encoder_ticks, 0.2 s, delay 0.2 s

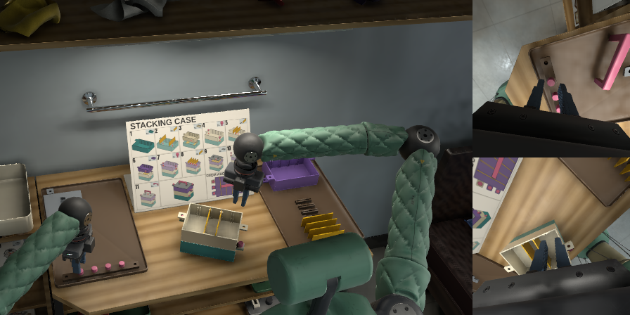R joints 115 33 -100 117 -70 84 -61, 621 -20 162, 0 0 -100, -61 -79 0, 16. L joints 117 84 -112 127 95 -92 -75, 558 473 56, 0 0 -100, 89 -45 0, 28. Torso joints 444. Camera -627 538 1455, 71 -30 -64, -30 -95 11
3360,2429,910,3380,1256,3005,1349,16,3384,3005,775,3489,3128,997,1198,28,444

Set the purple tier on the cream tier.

3368,2536,862,3361,1230,3019,1441,20,3383,3007,775,3488,3128,998,1196,28,445
